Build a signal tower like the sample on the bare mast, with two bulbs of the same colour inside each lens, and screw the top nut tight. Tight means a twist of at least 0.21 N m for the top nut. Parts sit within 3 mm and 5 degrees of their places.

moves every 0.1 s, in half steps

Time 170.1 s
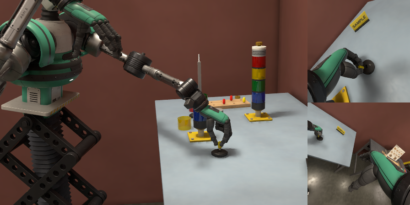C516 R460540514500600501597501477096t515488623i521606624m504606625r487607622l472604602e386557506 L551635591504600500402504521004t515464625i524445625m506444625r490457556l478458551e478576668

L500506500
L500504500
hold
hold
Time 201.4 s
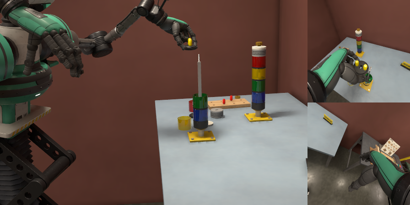C516 R444540462500600501597501477096t515488623i521606624m504606625r487607622l472604602e370557453 L530555641539584462429500429035t515488624i515420625m506455563r490457556l478458551e438556693

L510502490
L522504476498500499500
L533508465497498497500
L537510461495498496500
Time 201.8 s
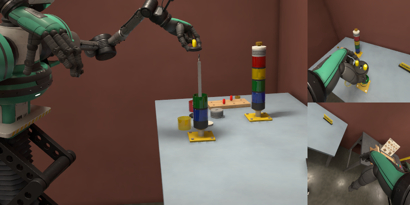C516 R444540462500600501597501477096t515488623i521606624m504606625r487607622l472604602e370557453 L535556637540583461430500429035t515488624i515420625m506455563r490457556l478458551e442559689

L527514470
L513514484
L503512497
L500510500
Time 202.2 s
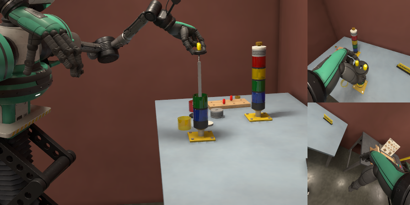C516 R444540462500600501597501477096t515488623i521606624m504606625r487607622l472604602e370557453 L538559633541582460430500429035t515488624i515420625m506455563r490457556l478458551e445561686

L499506502
Lt502486499
hold
hold
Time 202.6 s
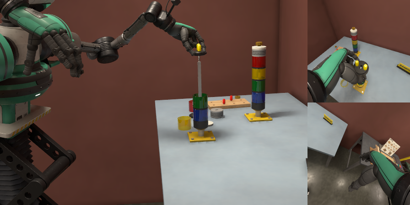C516 R444540462500600501597501477096t515488623i521606624m504606625r487607622l472604602e370557453 L538559633541582460430500429035t516488624i515420625m506455563r490457556l478458551e445562686

hold
L500512500
L500524500
L498532499
